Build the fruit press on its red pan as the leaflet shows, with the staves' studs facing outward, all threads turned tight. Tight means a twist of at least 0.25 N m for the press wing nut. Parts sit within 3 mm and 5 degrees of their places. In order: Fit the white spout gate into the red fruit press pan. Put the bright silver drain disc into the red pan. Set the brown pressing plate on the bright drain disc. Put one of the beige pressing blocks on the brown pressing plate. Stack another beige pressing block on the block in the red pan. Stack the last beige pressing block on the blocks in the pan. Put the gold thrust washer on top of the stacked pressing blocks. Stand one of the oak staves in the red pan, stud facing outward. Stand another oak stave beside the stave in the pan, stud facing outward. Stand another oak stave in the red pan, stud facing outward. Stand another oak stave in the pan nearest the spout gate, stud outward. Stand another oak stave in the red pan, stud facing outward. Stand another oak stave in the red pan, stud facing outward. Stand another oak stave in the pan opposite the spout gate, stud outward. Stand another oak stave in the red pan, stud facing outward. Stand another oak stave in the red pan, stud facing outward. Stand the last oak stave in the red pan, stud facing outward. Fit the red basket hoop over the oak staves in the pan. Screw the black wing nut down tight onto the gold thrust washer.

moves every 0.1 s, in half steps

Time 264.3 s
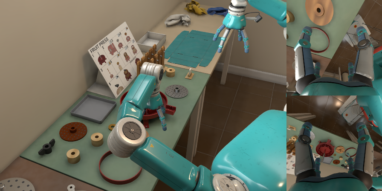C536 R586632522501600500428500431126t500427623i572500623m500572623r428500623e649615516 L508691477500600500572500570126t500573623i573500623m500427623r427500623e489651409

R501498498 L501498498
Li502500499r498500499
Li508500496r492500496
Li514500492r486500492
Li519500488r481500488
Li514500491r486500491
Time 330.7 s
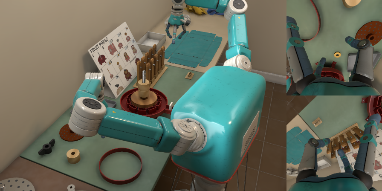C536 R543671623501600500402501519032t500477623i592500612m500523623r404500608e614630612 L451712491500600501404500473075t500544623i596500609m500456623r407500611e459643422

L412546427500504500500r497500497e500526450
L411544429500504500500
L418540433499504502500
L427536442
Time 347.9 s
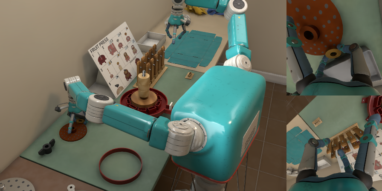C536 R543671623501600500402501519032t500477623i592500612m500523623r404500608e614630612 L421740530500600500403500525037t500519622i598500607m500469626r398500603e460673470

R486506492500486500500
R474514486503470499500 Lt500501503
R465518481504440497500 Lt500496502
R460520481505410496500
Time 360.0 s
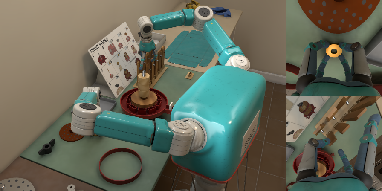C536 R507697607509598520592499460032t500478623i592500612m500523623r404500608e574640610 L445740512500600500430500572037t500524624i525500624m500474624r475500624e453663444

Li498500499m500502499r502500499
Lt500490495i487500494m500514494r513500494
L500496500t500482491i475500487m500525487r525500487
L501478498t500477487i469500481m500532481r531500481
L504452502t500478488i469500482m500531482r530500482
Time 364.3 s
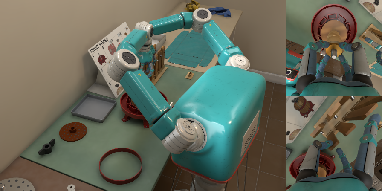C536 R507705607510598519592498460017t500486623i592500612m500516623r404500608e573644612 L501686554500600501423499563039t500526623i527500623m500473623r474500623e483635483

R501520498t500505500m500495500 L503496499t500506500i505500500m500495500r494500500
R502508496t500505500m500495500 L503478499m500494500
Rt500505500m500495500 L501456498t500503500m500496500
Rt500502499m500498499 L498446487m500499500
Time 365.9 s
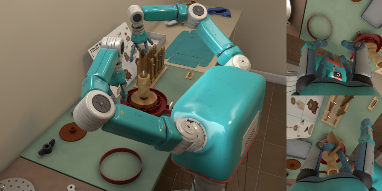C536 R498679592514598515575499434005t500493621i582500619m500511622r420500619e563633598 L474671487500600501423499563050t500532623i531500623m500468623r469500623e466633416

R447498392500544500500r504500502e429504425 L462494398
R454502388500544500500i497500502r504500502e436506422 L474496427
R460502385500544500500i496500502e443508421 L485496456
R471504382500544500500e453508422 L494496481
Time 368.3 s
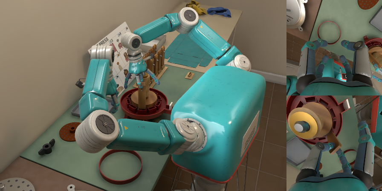C536 R499691534521598495489497401005t500493622i575500622m500511622r425500622e549630577 L467671470500600500422499563050t500532623i531500623m500468623r469500623e470637400

R501514498
R503512499
R503506499
R500500500499502502500
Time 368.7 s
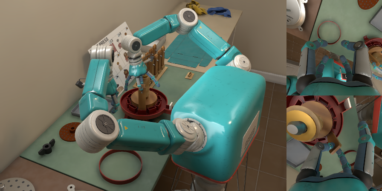C536 R499693534521598495489497401005t500493622i575500622m500511622r425500622e548631577 L467671470500600500422499563050t500532623i531500623m500468623r469500623e470637400

R500498500
R501498498500500500500
hold
Li501500501r499500500
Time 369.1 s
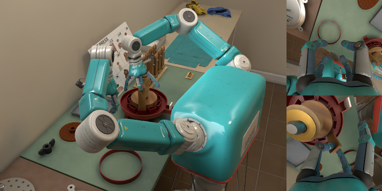C536 R499693534521598495488497401005t500493622i575500622m500511622r425500622e548631577 L467671470500600500422499563050t500532623i531500623m500468623r469500623e470637400

Rt500528476m500459454 Lt500506502i510500503m500494502r490500503
Lt500519504i530500502m500481504r470500502
Lt500530502i545500496m500468502r455500496
Lt500532498i548500488m500466498r453500488
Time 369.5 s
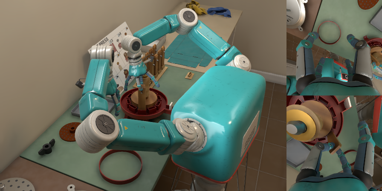C536 R499693534521598495488497401005t500493622i575500622m500511622r425500622e548631577 L467671470500600500422499563097t500555627i566500625m500445627r434500624e470637400

Lt500523496i533500487m500476496r463500484
hold
Li510500492r489500492
Li508500493r495500496
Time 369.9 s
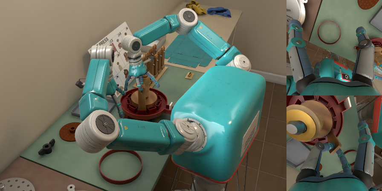C536 R499693534521598495488497401005t500493622i575500622m500511622r425500622e548631577 L467671470500600500422499563126t500572623i591500612m500428623r406500610e470637400

R502498501t500522483m500464468 L501500498t500496500i506500495m500504500
R502506501t500508495m500485492 L496516495498498499500t500487500m500512500r498500499
R503512499t500499500m500501500 L491538491499494497500m500512500
R501514498t500498500m500502500 L483572486499480488500t500490500m500511500
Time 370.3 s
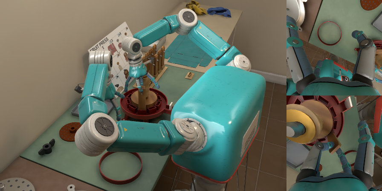C536 R499696534521598495488497401009t500491622i575500622m500513623r425500622e548632578 L465677469502600500420501560108t500561623i596500608m500440623r403500608e469639399

R501512498t500498500m500503500 L474600481499464481500t500493500m500511500e497532476
R501506498t500497499m500503499 L470614479496456478500t500495500m500511500e495534479
R501496498t500488500i510500495m500510500r490500495 L473618479494454478500t500495500m500511500e492536486
R501478498i513500493m500508501r488500494 L475618479492454477500t500494500m500511500e487536495
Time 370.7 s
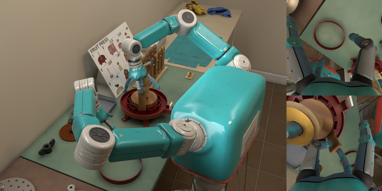C536 R499697534521598495488497401017t500486622i577500621m500517622r423500621e547633578 L460700465517599499408516535090t500554623i596500608m500451623r404500608e468647395

R502454496i513500492m500506501r486500492 L476618482492456477500t500493500m500511500
R501432498500494500500t500496501i509500493r489500492e512474486 L481610485491462479500t500492500m500512500
R496424507500488500500t500499501i508500494r491500493e510476485 L484598487491468484500t500492500m500512500
R483442539500476500500i507500494e504494497 L490570493493480492500t500492500m500512500
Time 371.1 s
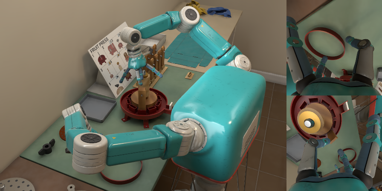C536 R498683535521598496495497400032t500477623i593500611m500522623r407500611e549628576 L455726461534594499406534503065t500544623i596500608m500466624r404500608e463654397

R471470575502462501500r496500497e496514512 L496542498t500489500m500513500
R463496603502450501500r498500498e490528522 L500516500t500488500m500513500
R460510615502442501500r499500499e490534527 L501502498t500488500m500512500
R465516620502440501500i502500498e495532529 Lt500487499m500507499
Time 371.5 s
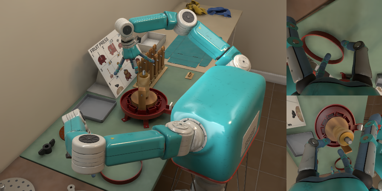C536 R491682555521598503528497404032t500478623i592500612m500522623r405500610e548633580 L455730461534594499406534502040t500531623i596500608m500478624r404500608e462656398

R474518623504440502500i502500498 Lt500487499m500505499
R489520626503438504500i502500498 Lt500495499m500505498
R502520626501438503500i502500498 Lt500494497i498500502m500515494r502500502
R515520624504440502500i502500498r497500497e538510559 Lt500496500i501500500m500501500r501500500
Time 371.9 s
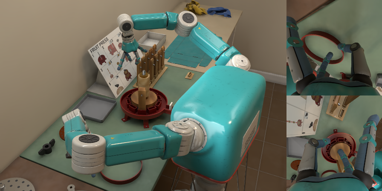C536 R488687587515598513572498431032t500478623i591500613m500522623r406500611e551640590 L455730461534594499406534502017t500519621i596500609m500489621r404500609e462656398

R524520620504440502500 Lt500498501
R528524611504450502500i504500497 Lt500499502r499500499
R524530597502462501500r498500498 Lt500498499i499500501m500503498r498500498
R515528565503478499500 Lt500491495i496500504m500515492r500500499
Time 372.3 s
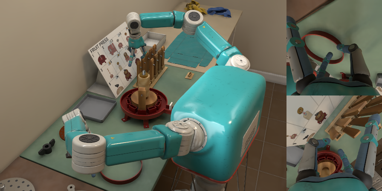C536 R493694610509598519591499458032t500478623i593500612m500522623r406500611e561643603 L455730461533594499406533502016t500517622i596500608m500487621r406500611e462656398

R508524532503492499500i503500497 Lt500499500i499500500m500498501r497500497
R504512509i503500497 Lt500502502i501500499r497500497
R504502502i503500497r498500498 Li502500498r494500495
Lr497500497
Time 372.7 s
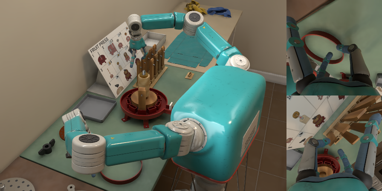C536 R494697613509598520592500460032t500478623i593500611m500522623r407500611e562645605 L455730461533594499406533502019t500517623i596500609m500485623r406500611e462656398

Lr497500497
R501498498t500505500i503500497m500495500r497500497 Lr497500497
R501504498 Lr497500497
R502514496t500506500m500495500e502502501
R502532496499500502500t500505500m500494500e502508505
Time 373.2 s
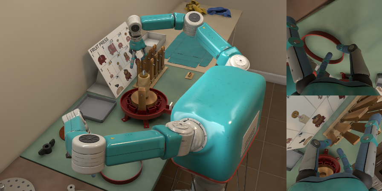C536 R494698612509598520592500460023t500482623i593500611m500518623r408500612e562645605 L455730461533594499406533502020t500517623i596500608m500484623r407500611e462656398

R502544496497500501500t500505500m500494500e500518509
R502538496t500505500m500494500e499516506
R501522498t500505500m500494500
R501506498t500505500m500494500
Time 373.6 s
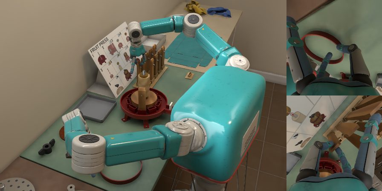C536 R494706612509598519592499460011t500488624i593500611m500512624r408500612e562648607 L455730461534594499406534502020t500517623i596500608m500484623r407500611e462656398

R503500499t500501499m500497499
Rt500514491i502500498m500479486r498500498
Rt500526480i499500500m500464467r500500499
Rt500532471i497500502m500459453r502500502
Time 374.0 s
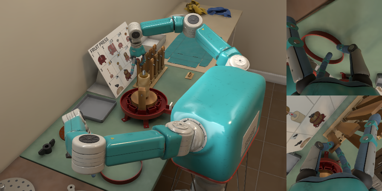C536 R494707612509598519592499460006t500490623i592500613m500510623r409500613e562648607 L455730461533594499406533502020t500517623i596500608m500484623r407500611e462656398

R503492499i496500503m500460455r503500503
R503476499i497500502r504500503
R501454498t500530473i498500501
R502430496500502500500r502500502
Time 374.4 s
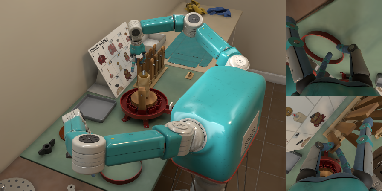C536 R494702612509598519592499460005t500491622i584500618m500510622r413500616e562647606 L455730461533594499406534502020t500517623i596500608m500484623r407500611e462656398

R510414490500504500500
R534420466500510500500e528454495
R560434444502516501500i503500498m500459455r502500501e547450505
R579446427500520500500e556454510
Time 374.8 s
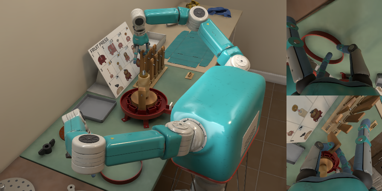C536 R501686605510598519588500453005t500491622i581500620m500509622r415500618e568637605 L455730461534594499406534502020t500517623i596500608m500484623r407500611e462656398

R584458416500522500500r503500501e555458507
R582462408500524500500r503500502e547460498
R572464400498524499500r504500502e532460488
R551464389498524499500
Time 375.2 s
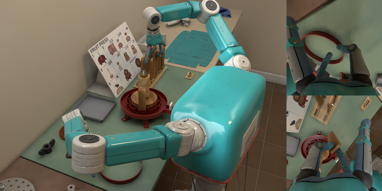C536 R518678585513598517579500439005t500491622i582500620m500509622r419500620e578628605 L455730461534594499406534502020t500517623i596500608m500484623r407500611e462656398

R530462382498524499500
R504462379498524499500r502500501
R483464380500524500500e449466427
R470472379500524500500e442468414
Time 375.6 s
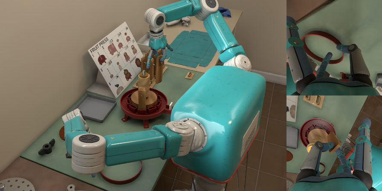C536 R519671559516598514566500425005t500491622i582500620m500509622r422500621e571620593 L455730461533594499406533502020t500517623i596500608m500484623r407500611e462656398

R464482382498522499500e440480413
R468508400498520499500e445496429
R473536424500518500500e454510450
R484564457500514500500e467518477
